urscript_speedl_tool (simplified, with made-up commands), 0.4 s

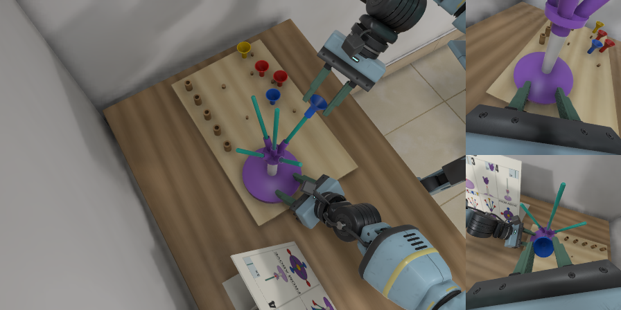R 123 683 392, -54 71 -45, -80 -25 55, 35. L 81 924 306, -55 62 57, 72 0 69, 49. Base. Camera 973, -5 92 39, 100 6 0

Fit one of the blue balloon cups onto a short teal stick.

right: speedl(in_tool([0.006, 0.001, -0.021, 0.02, 0.01, 0.01]), a=5)
right: rq_move(113)
left: speedl(in_tool([0.000, 0.000, 0.000, 0.00, 0.00, 0.00]), a=5)
left: rq_move(140)
set_base([0.000, 0.000, 0.000])
